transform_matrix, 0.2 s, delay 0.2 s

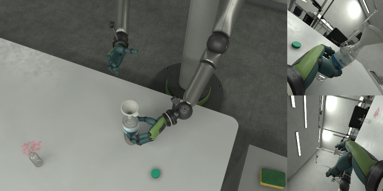R 633 189 1002, -8 88 46, 99 12 -5, 96, tips 15 -9 124, 21 102 125, 4 102 125, -12 103 122, -28 102 104. L 750 398 860, 70 -70 -14, -71 -70 -1, 55, tips 15 -11 125, 21 -81 126, 4 -81 125, -13 -81 122, -28 -79 109. Camera 1042 894 1930, -33 -46 -83, -81 59 -1
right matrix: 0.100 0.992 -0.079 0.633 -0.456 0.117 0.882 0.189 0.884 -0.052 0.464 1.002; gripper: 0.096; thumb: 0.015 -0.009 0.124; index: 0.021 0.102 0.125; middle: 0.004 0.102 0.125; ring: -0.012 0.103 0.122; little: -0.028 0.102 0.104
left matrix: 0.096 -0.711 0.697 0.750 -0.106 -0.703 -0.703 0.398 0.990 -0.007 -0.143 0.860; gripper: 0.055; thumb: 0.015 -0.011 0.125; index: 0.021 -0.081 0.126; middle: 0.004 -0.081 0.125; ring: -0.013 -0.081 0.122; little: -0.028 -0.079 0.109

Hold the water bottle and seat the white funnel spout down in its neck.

left matrix: 0.097 -0.712 0.696 0.750 -0.106 -0.702 -0.704 0.398 0.990 -0.005 -0.144 0.859; gripper: 0.060; thumb: 0.015 -0.008 0.125; index: 0.021 -0.084 0.126; middle: 0.004 -0.084 0.125; ring: -0.013 -0.084 0.122; little: -0.028 -0.083 0.109
